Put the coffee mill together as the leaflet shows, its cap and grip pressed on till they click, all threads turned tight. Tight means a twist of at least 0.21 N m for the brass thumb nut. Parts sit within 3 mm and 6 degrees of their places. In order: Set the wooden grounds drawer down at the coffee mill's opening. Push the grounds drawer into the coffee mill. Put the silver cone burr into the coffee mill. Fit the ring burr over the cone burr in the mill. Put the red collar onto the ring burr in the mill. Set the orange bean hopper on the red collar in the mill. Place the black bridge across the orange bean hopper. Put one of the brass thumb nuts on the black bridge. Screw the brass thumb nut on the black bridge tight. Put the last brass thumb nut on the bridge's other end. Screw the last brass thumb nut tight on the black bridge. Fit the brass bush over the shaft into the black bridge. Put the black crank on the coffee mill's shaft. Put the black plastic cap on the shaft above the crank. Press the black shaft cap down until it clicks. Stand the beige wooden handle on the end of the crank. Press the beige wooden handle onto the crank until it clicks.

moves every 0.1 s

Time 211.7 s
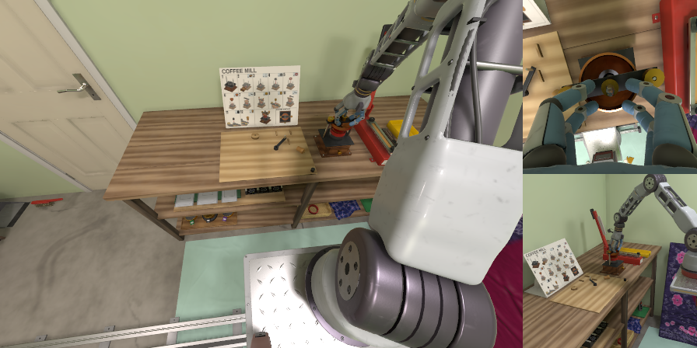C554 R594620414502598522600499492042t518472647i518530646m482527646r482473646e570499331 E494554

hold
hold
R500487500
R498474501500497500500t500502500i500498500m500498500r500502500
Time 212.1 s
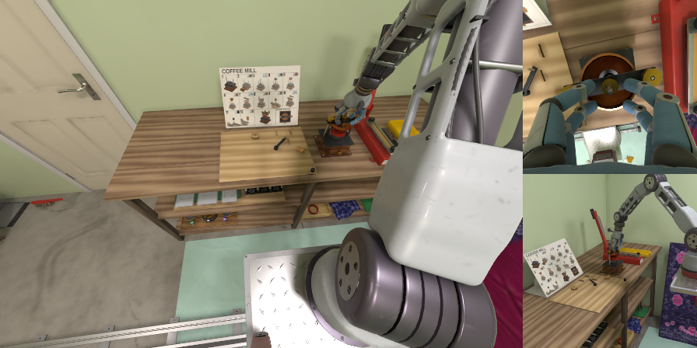C554 R594617414502598522600500492040t518472647i518528647m482528647r482472647e570498330 E494554

R486466502500484498500t500506500i500495500m500494500r500506500
R471469503499469495500
R458474503499456492500t500505500i500495500m500495500r500505500
R453482503499448492500t500503499i500496499m500495499r500505499
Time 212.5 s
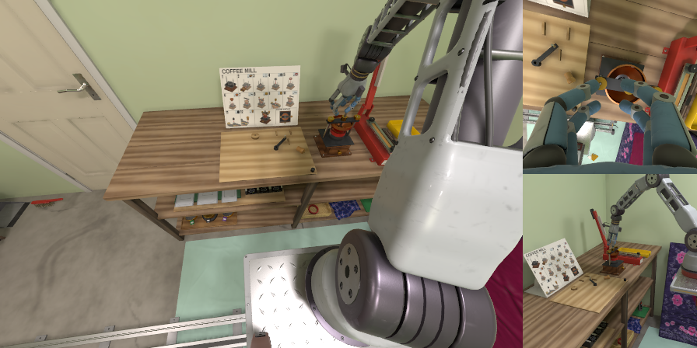C554 R581605415500598521592491539028t518478647i518523646m482522647r482478647e564491326 E494554

R450490503499445492500t500507498i500490497m500490497r500510497
R450493504499444492500t501500500i500499500m500499500r500501500
R449497504499444492500m500503501r500497501
R449503504499444493500t500497501
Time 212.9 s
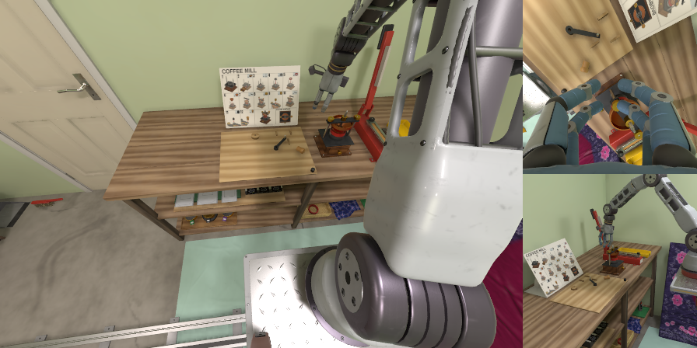C554 R560603417496598518534484593024t519479646i518520646m482519646r482480646e555490326 E494554

R450516504498445494500
R452528504497447495500r500499500
R459542504496454497500
R466552503495462498500
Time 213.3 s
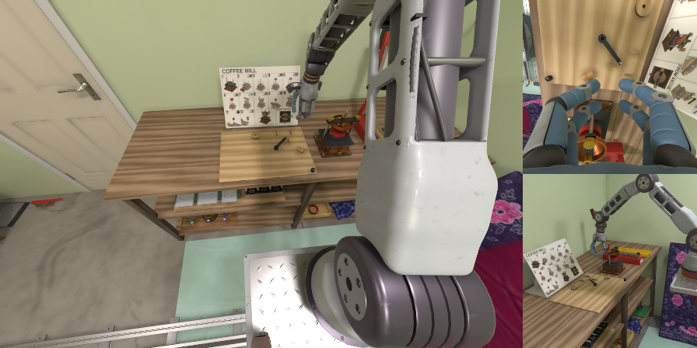C554 R541616418493599509465489593026t518479647i518521646m482521647r482479647e546497334 E494554

R472558503495468499500
R474559502495471499500
R476558502495473499500
R477556502495475499500
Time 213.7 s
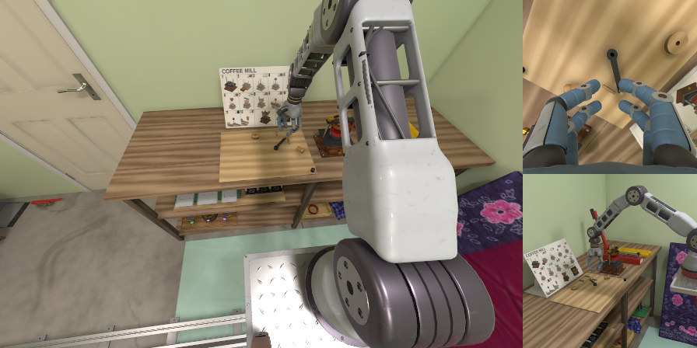C554 R530640419493600499430496571026t518479647i518521646m482521647r482479647e540514346 E494554

R481546502495479500500
R486534501497485500500
R493518501499492500500
R497506500
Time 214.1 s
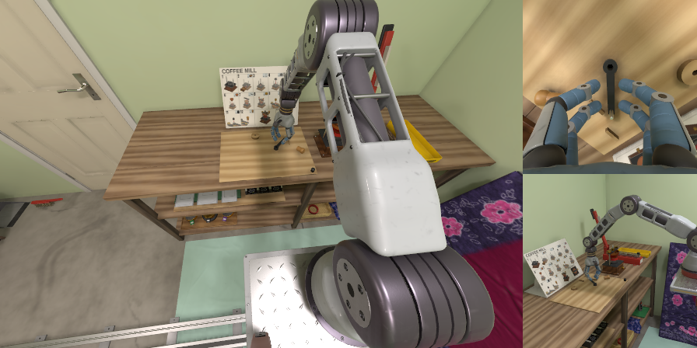C554 R525652419495600493418499557026t518479647i518521646m482521647r482479647e536527353 E494554

hold
R500500500500500500500
R500501500
R500507500499500500500
R499514501
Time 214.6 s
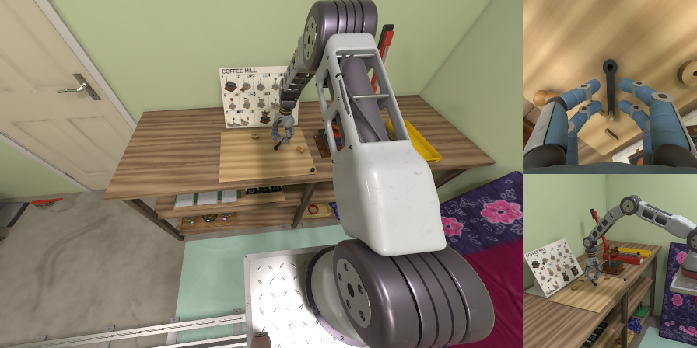C554 R525653419495600493418500557026t518479647i518521646m482521647r482479647e536528353 E494554

R499518501
R499516500
R500511500
hold
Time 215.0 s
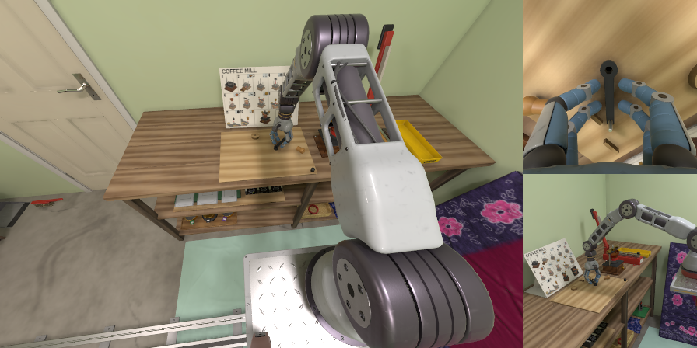C554 R525659419495600492418500557026t518479647i518521646m482521646r482479646e536533355 E494554

hold
Rt500502500i500499500m500499500r500501500
Rt500505500i500496500m500496500r500504500
hold
Rt500505500i500496500r500504500
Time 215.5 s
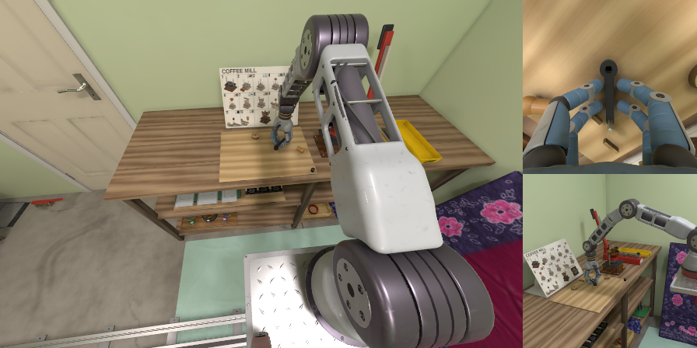C554 R525659419495600493418500557018t518484647i518517646m482518646r482481646e536533355 E494554

Rt500505500i500496500m500496500r500504500
Rt500505500i500496500r500504500
Rt500505500i500496500m500496500r500504500
Rt500499500i500501500m500496501r500504501
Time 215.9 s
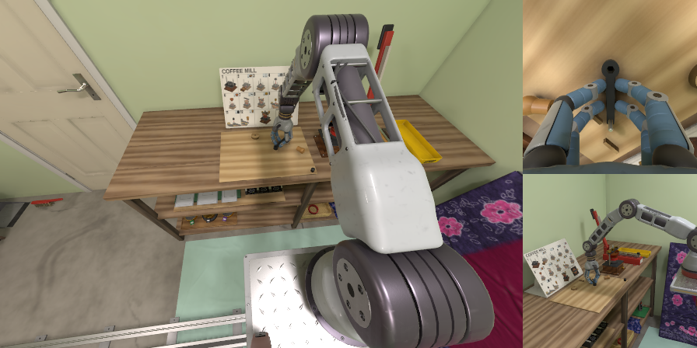C554 R525659420495600493418500557011t518488647i518515647m482515646r482484646e536533355 E494554

Rt500499500r500504501
R500503499499500500500m500496500r500505500
Rm500494500r500506500
Rt500502499i500499499m500498499r500502499
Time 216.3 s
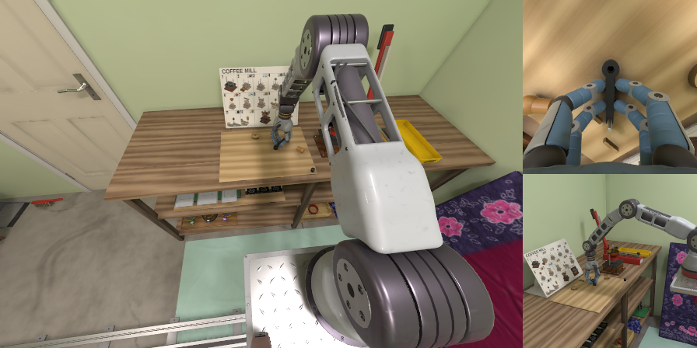C554 R525659420495600493418500557014t518486647i518516646m482513647r482486647e536533355 E494554

Rt500508497i500490497m500490496r500510496
Rt500513494i500482493m500482491r500519491
Rt500516493i500478490m500477489r500524489
Rt500515493r500523489
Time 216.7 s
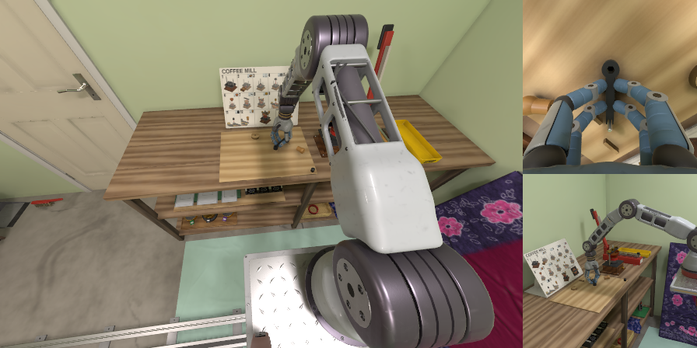C554 R525659419495600493418500557008t518489646i518513646m482512646r482488646e536533355 E494554

hold
Rr500522490
hold
R500500500
R500490500
R501477500500501500500
R507460499500503500500
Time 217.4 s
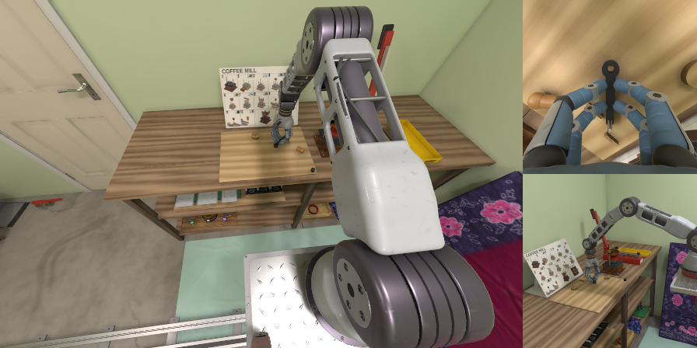C554 R525653419495600493418500558008t518489646i518513646m482512646r482488646e536530354 E494554

R515450499500506500500
R522445499500509500500
R525445498500512499500
R527445498500512499500
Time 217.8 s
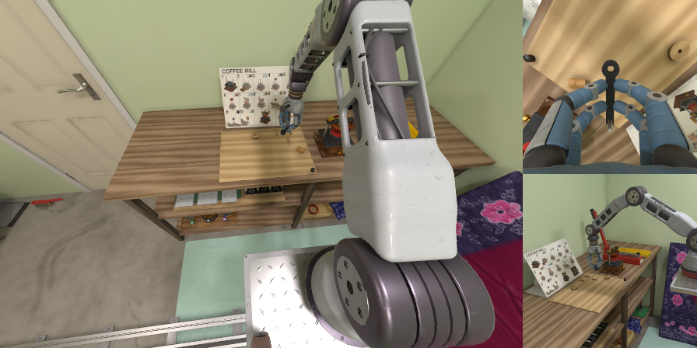C554 R533634419494600493426500567008t518489646i518513646m482512646r482488646e541515347 E494554

R527444498500512499500
R529445498500513499500
R530447497501514499500
R537453497501516499500
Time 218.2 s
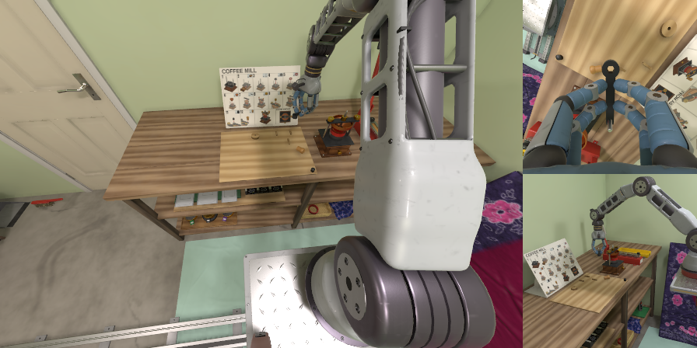C554 R547608417494600496442500581008t518489646i518513646m482512646r482488646e547502338 E494554

R544460496500519499500
R552472496500523498500
R556484495500525498500
R559494495500527498500
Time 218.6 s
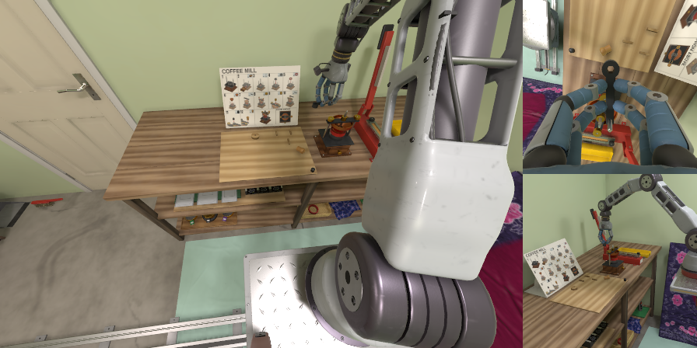C554 R568598416495600498471500596008t518489646i518513646m482512646r482488646e557496332 E494554

R561501494500527498500
R561505494500527497500
R560508494500527497500
R556509495500525498500
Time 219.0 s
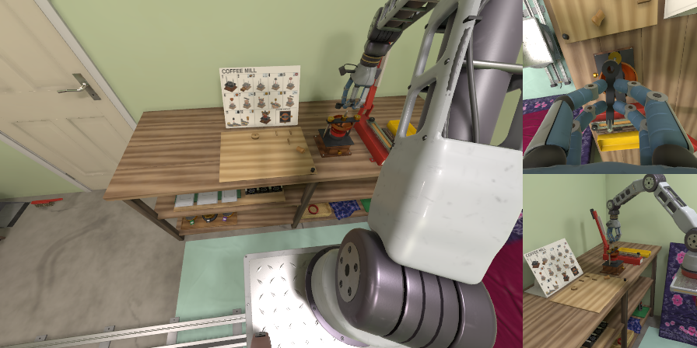C554 R594600413498600499510501599008t518489646i518513646m482512646r482488646e568498331 E494554

R552510495500523498500
R543510497500519498500
R532508497500515498500
R518504498500508499500
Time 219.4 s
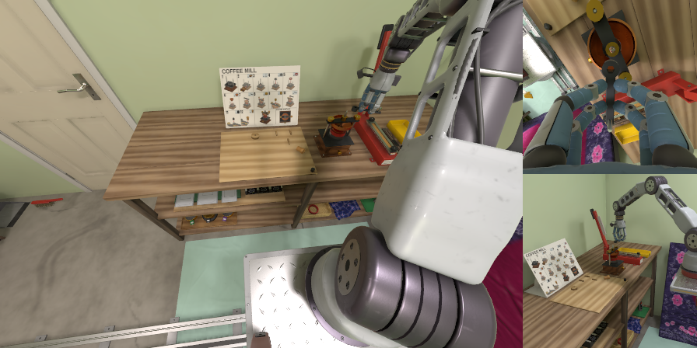C554 R610604411499600499535501594008t518489646i518513646m482512646r482488646e577502332 E494554

hold
hold
R500500500500500499500
R500500500
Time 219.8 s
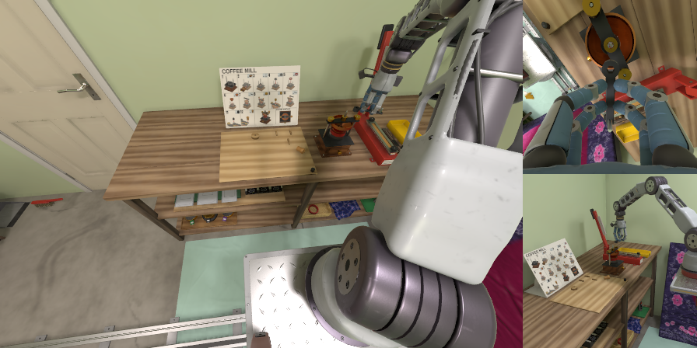C554 R611604411500600499536500593008t518489646i518513646m482512646r482488646e578503332 E494554

hold
R499500501
R493500503
R487500505
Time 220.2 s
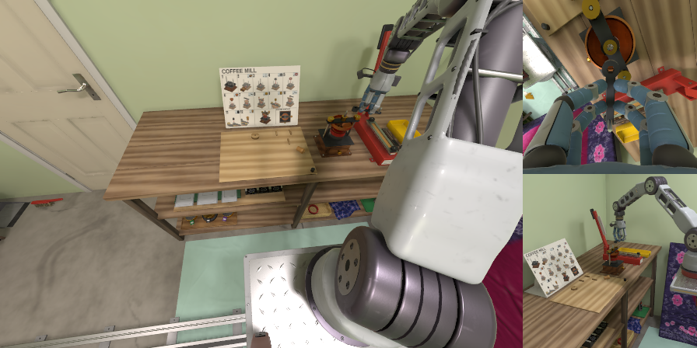C554 R609604412500600499536500593008t518489646i518513646m482512646r482488646e577503332 E494554

R483499506500500501500
R484499506
R489500504
R496500502
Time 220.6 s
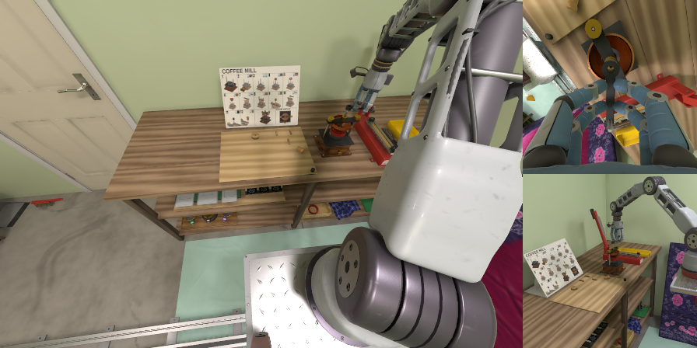C554 R603604414499600499536501593008t518489646i518513646m482512646r482488646e575503333 E494554

hold
Ri500478489m500478490r500521490
hold
R500502500
R500504500
R500506500
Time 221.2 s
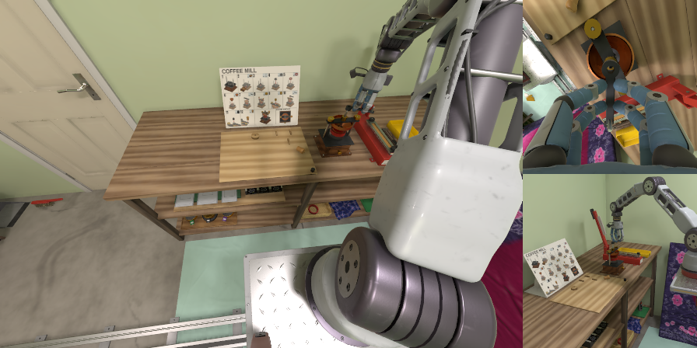C554 R604605414499600499536501593008t518489646i518513645m482512646r482488646e575503334 E494554

R500506500
R500506500
R500506499
R500506499
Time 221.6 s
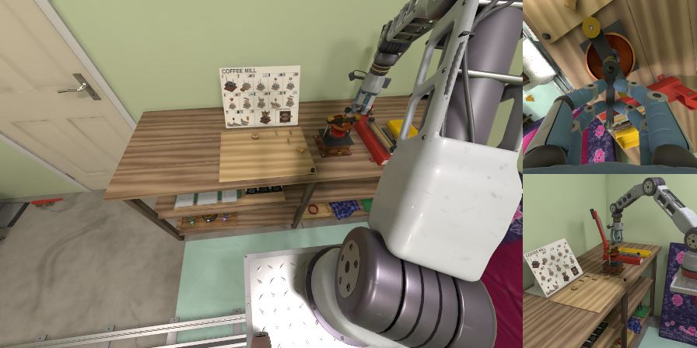C554 R604608414499600500536501593008t518489646i518513645m482512646r482488646e575504334 E494554

R500506500
R500506500
R500505500
R500505500501500500500
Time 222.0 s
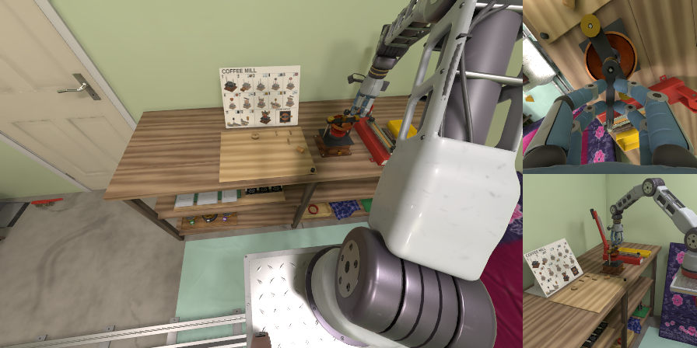C554 R604610414499600499536501593008t518489646i518513645m482512646r482488646e575505335 E494554

R500506500
R500506500
R500506500
R500505500
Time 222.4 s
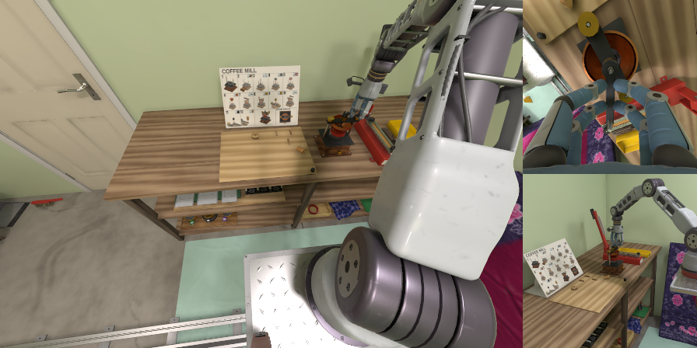C554 R604613414499600500536500593008t518489646i518513645m482512646r482488646e575506336 E494554

R500505500
R500506500
hold
R500500500
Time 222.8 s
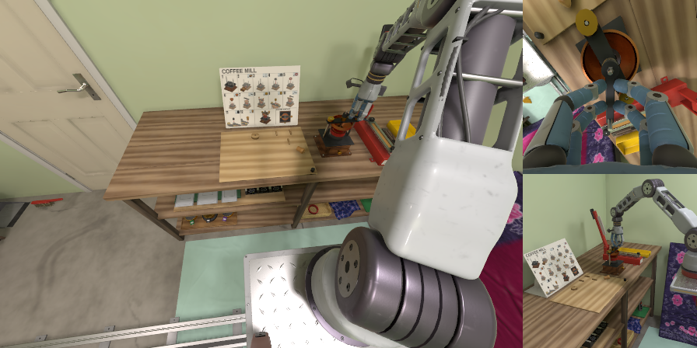C554 R604614414499600501536500593008t518489646i518513645m482512646r482488646e576507336 E494554

R500499500
hold
hold
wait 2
R501500503500490500500
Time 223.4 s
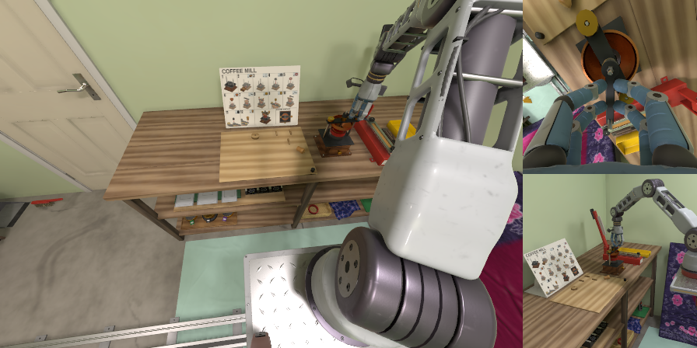C554 R604614414499600500536500593008t518489646i518513645m482512646r482488646e576507336 E494554

R502500506500481500500
R502500508500477500500
R501500508500477500500
R501500508500477500500
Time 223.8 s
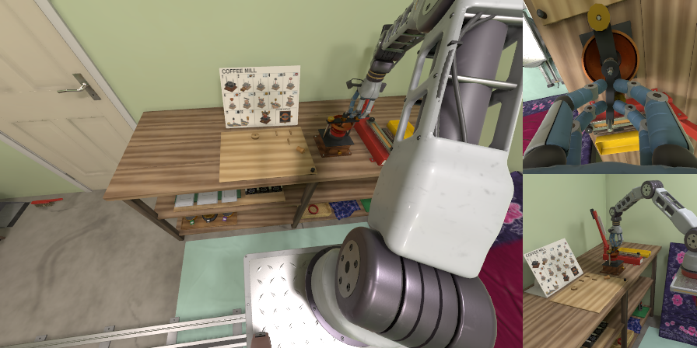C554 R604614417499600500507500600008t518489646i518513645m482512646r482488646e576509338 E494554

R500501508500477500500t500516492i500479490r500521491
R499501508500477500500
R499500508500479500500
R499500505500487500500
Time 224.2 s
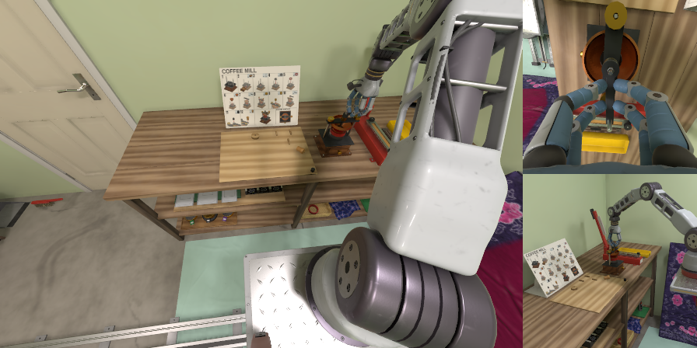C554 R604614420500600500475500597008t518489646i518513645m482512646r482488646e576512339 E494554

R500501502500496500500
R500500497500508500500
R501500495500516500500
R501500495500513500500
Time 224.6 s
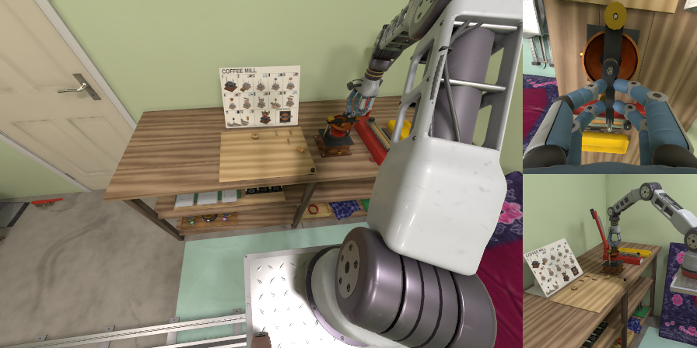C554 R604614420500600500481500598008t518489646i518513645m482512646r482488646e576511339 E494554

hold
hold
hold
Rt500508497i500489496m500489496r500511496
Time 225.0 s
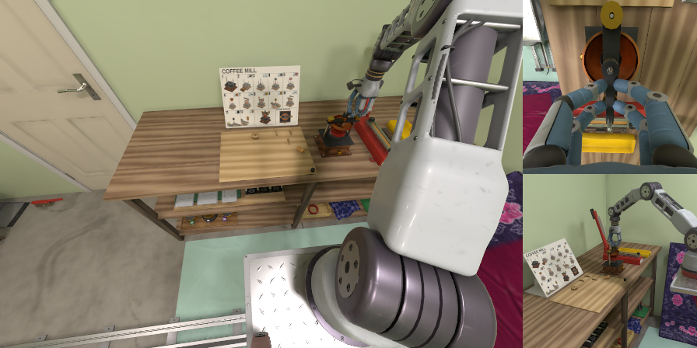C554 R604614419499600500486500599008t518489646i518513645m482512646r482488647e576511339 E494554

Rt500501500i500499500m500499500r500501500
Rt500499500i500501500m500501500r500499500
hold
Rt500499499i500500499m500500499r500500499
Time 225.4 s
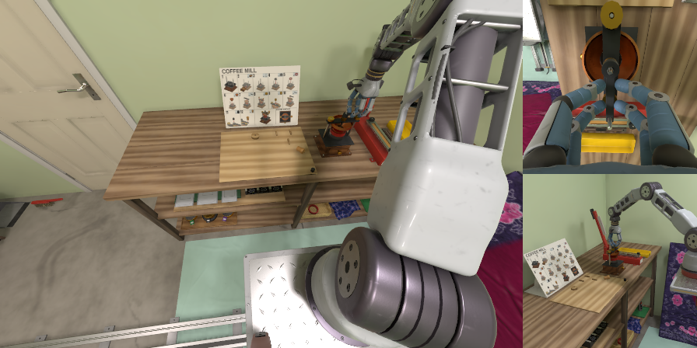C554 R604614419499600500486500599012t518487647i518515646m482514647r482486647e576511339 E494554

Ri500500499m500501499r500499499
Rt500495500i500505500m500505500r500495500
Rt500491500i500511501m500509500r500491500
Ri500509501
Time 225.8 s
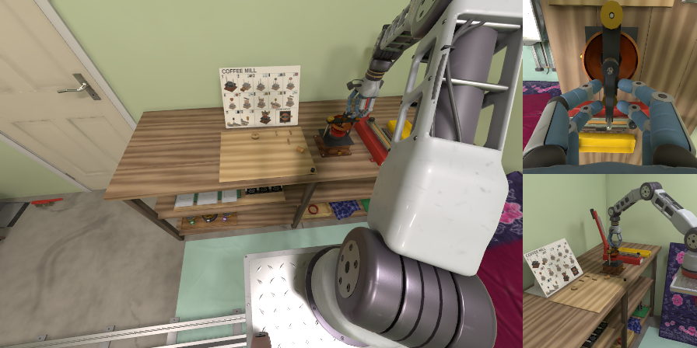C554 R604614419499600500486500599022t518482646i518520646m482518646r482481647e576511339 E494554

Rt500495500i500505501r500496500
Ri500500501
hold
Ri500498500
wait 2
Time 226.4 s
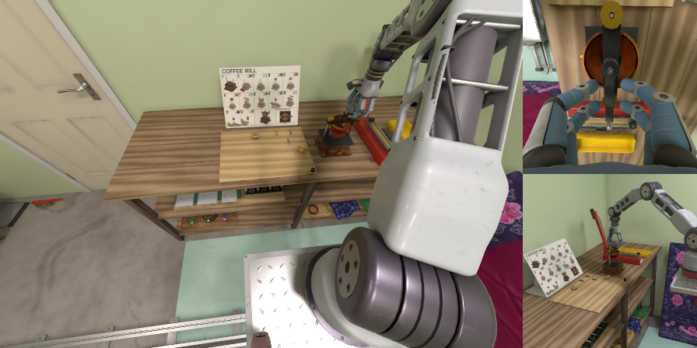C554 R604614419499600500486500599030t518477646i518523647m482523646r482477647e576511339 E494554

R500488500
R497478497500502500500
R486476484500508500500
R474485470500515500500
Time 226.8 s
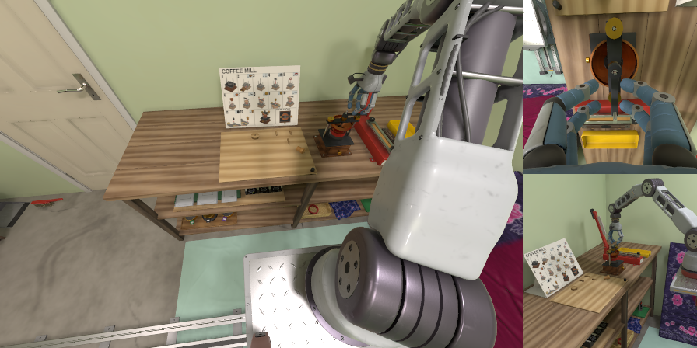C554 R601607415499600500493500600030t518477646i518523647m482523646r482477647e574506336 E494554

R465492460500521499500
R462498456500523499500
R460501454500523500500
R461503454500523500500
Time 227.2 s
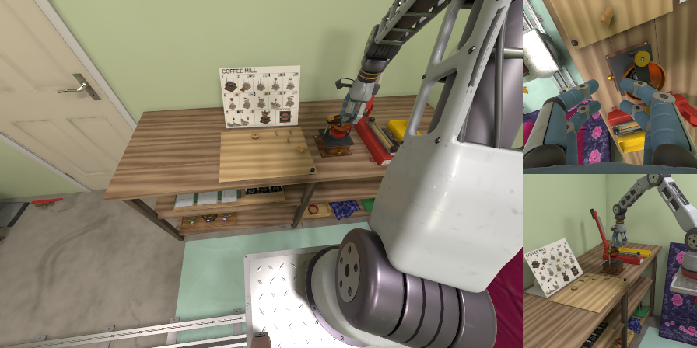C554 R585606397500600501525499597030t518477646i518523647m482523646r482477647e566490324 E494554

R463514457499522500500
R467527462499519500500
R474541470500515500500
R481550477500512500500
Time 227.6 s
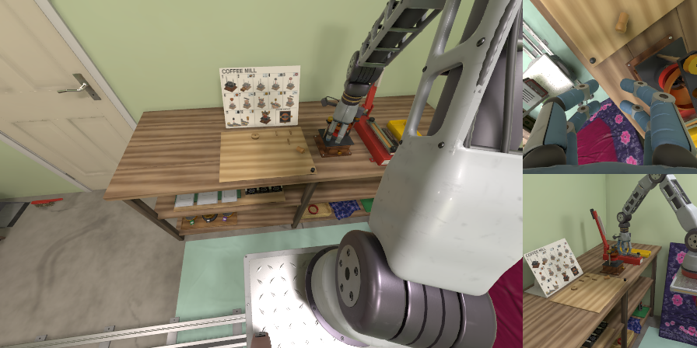C554 R572619383501600501549499587030t518477646i518523647m482523646r482477647e560485320 E494554

R485556481500510500500
R486556483500508500500
R485554484500508500500
R486551485500508500500
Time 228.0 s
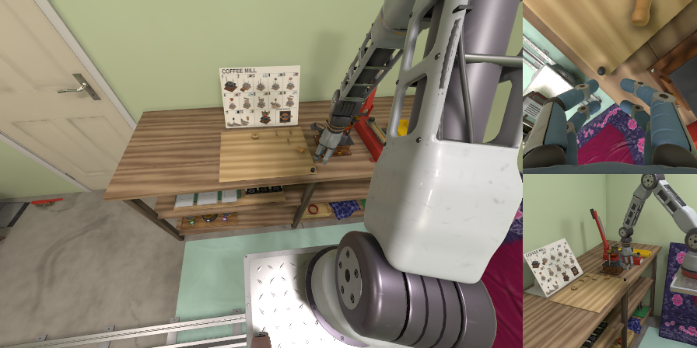C554 R566642376501600500560500580030t518477646i518523647m482523646r482477647e559494330 E494554

R489541487500506500500
R493530490500504500500
R496516495
R498506498500501501500
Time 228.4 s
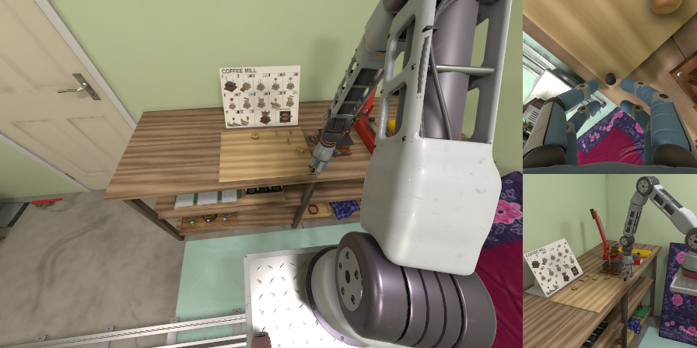C554 R564652372501600500564500577030t518477646i518523647m482523646r482477647e558502337 E494554

hold
hold
R502505501
R504511501
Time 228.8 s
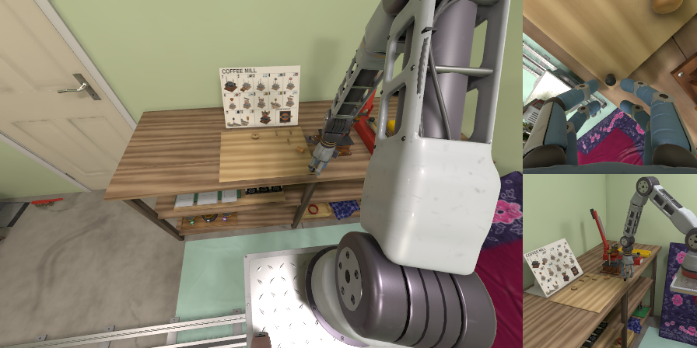C554 R564654372500600500564500577030t518477646i518523647m482523646r482477647e559503338 E494554

R503516501
R501517500
R500511500
hold
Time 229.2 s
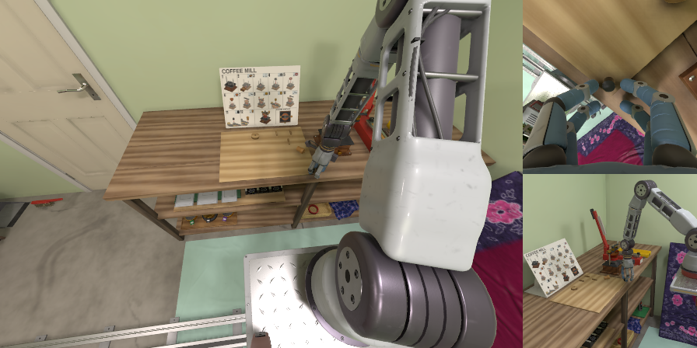C554 R565659372500600500564500577030t518477646i518523647m482523646r482477647e560508341 E494554

R500500500501500499500
Rt500501500i500498500m500499500r500502500
Rt500504500i500495500m500496500r500505500
Ri500495500r500505500
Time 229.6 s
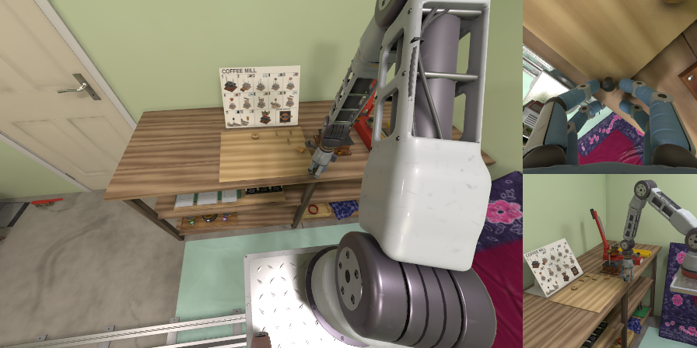C554 R565659372501600501564499577027t518478646i518521647m482522646r482479647e559507341 E494554

Rt500504500i500495500m500496500r500505500
Rt500504500i500495500m500496500r500505500
Rt500504500i500495500m500496500r500505500
Rt500504500i500495500m500496500r500505500
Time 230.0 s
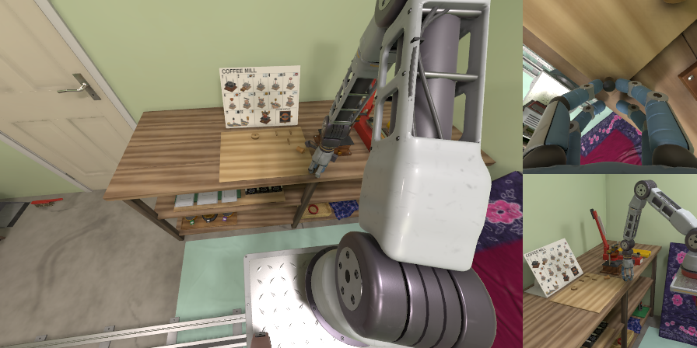C554 R565659372501600501564499577015t518484646i518515647m482516646r482486647e560507341 E494554

Rt500499500i500499500m500496500r500505500
Rm500496500r500505500
Rm500496500r500505500
Rm500496500r500505500
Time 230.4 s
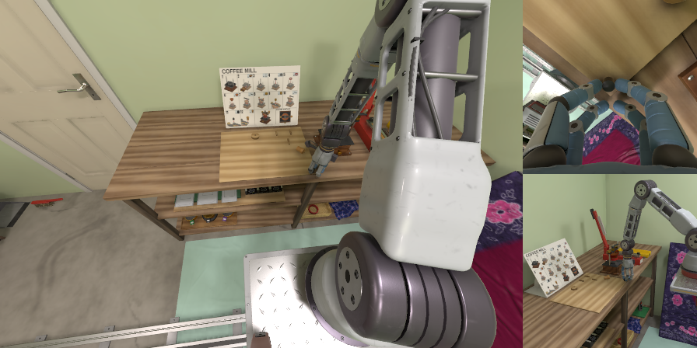C554 R565659372501600501564499577017t518482646i518515647m482512646r482492647e560507341 E494554

Rm500496500r500505499
Rm500496500
Rm500495500r500502500
Rm500495500
Rt500502500i500496499m500498499r500502499
Rt500506498i500491496m500493496r500508496
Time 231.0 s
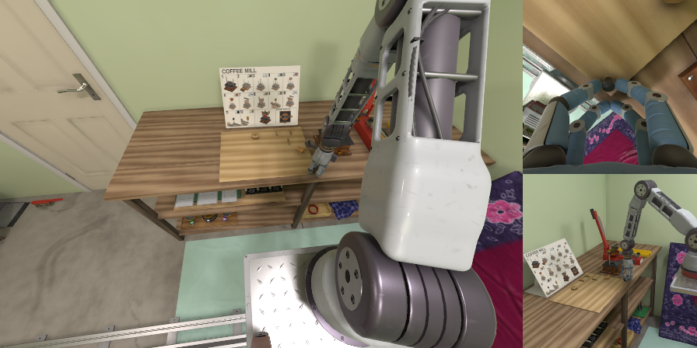C554 R565659372501600501564499577017t518482646i518515647m482508647r482494647e560507341 E494554

Rt500509497i500486495m500488494r500513494
Rt500509497i500486495m500487494r500514494
Rt500509497i500487495r500513494
hold
hold
